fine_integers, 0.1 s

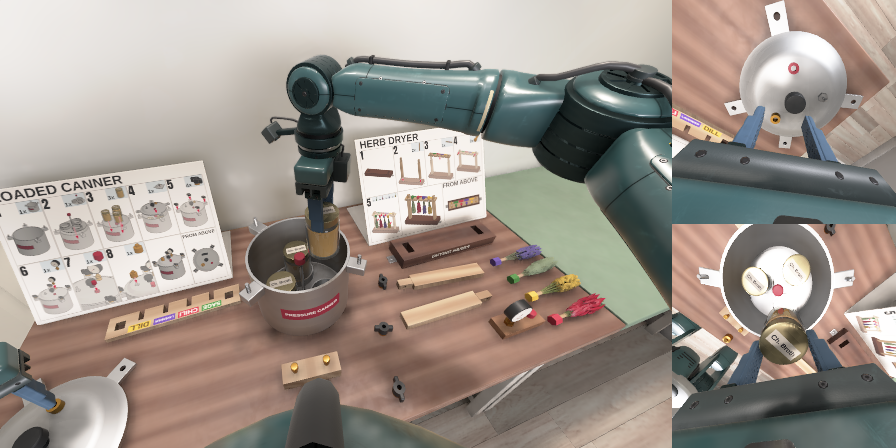R 495 -2 271, 1 -1 -100, 96 -27 1, 60. L 250 441 113, 0 1 -100, -65 76 1, 53. Base. Camera 113 -5 573, 75 -4 -65, -6 -100 0
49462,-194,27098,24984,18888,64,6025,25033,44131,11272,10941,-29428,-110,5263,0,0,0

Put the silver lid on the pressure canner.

49482,-217,27176,24979,18894,68,5051,23713,45610,10772,11188,-29327,-78,5263,3,3,-1
